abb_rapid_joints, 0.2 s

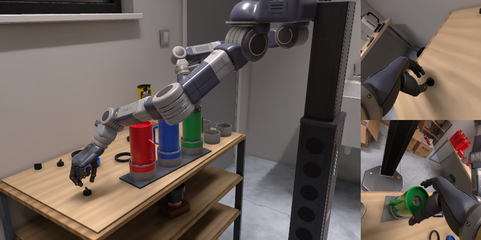R joints 12 78 -92 66 117 -86 -97, 417 17 231, 0 1 -100, -85 53 1, 96, tips 15 -12 123, 23 106 124, 6 107 125, -10 40 66, -22 39 59. L joints 64 60 -99 59 26 -59 86, 521 522 66, 0 0 -100, -42 -91 0, 24, tips 15 -27 124, 24 -66 125, 6 -66 126, -10 -40 66, -21 -39 60. Torso joints 669. Base. Camera -345 1141 615, 56 -77 -31, -81 -59 -1
T_ROB_R: MoveAbsJ [12.1,78.0,-91.6,66.5,116.9,-86.3,-96.6], vmax, fine, tool0;
T_ROB_R: g_MoveTo 96.0;
T_ROB_R: Set_thumb [14.8,-11.9,123.1];
T_ROB_R: Set_index [23.3,105.7,124.3];
T_ROB_R: Set_middle [6.3,106.9,124.9];
T_ROB_R: Set_ring [-10.1,40.4,65.8];
T_ROB_R: Set_little [-21.5,38.6,59.2];
T_ROB_L: MoveAbsJ [63.9,59.7,-99.0,59.2,26.4,-59.1,86.3], vmax, fine, tool0;
T_ROB_L: g_MoveTo 23.8;
T_ROB_L: Set_thumb [15.2,-27.2,124.4];
T_ROB_L: Set_index [23.6,-66.2,125.4];
T_ROB_L: Set_middle [5.9,-65.8,125.5];
T_ROB_L: Set_ring [-9.7,-40.4,66.3];
T_ROB_L: Set_little [-20.8,-39.1,59.7];
Set_torso [669.4];
Set_base [0.0,0.0,0.0];

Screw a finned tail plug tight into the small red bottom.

T_ROB_R: MoveAbsJ [12.1,78.1,-91.7,66.6,116.7,-86.2,-96.3], vmax, fine, tool0;
T_ROB_R: g_MoveTo 95.5;
T_ROB_R: Set_thumb [14.4,-11.0,123.2];
T_ROB_R: Set_index [23.3,105.8,124.3];
T_ROB_R: Set_middle [6.3,107.6,125.1];
T_ROB_R: Set_ring [-10.2,40.5,65.2];
T_ROB_R: Set_little [-20.5,38.8,59.3];
T_ROB_L: Set_thumb [15.1,-27.1,124.3];
T_ROB_L: Set_index [23.5,-66.5,124.6];
T_ROB_L: Set_middle [5.9,-66.0,125.6];
T_ROB_L: Set_ring [-10.6,-40.4,65.9];
T_ROB_L: Set_little [-20.4,-39.1,59.7];
